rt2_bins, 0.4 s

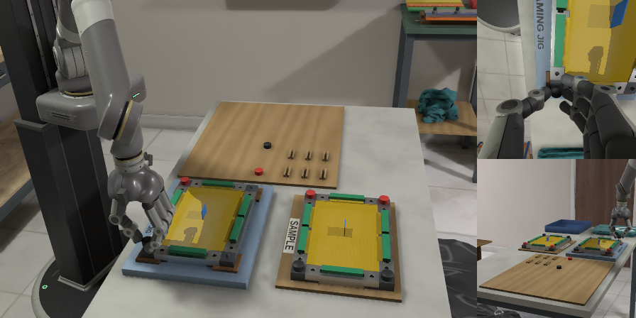R 528 -352 82, 4 1 -100, 96 28 4, 19, tips 0 -22 176, 30 16 178, 0 20 179, -30 18 178. Camera 1164 -1023 782, -43 75 -50, 88 48 -5

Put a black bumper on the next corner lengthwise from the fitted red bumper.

0 128 128 125 130 127 128 248 128 128 128 128 128 128 128 128 128 128 128 128
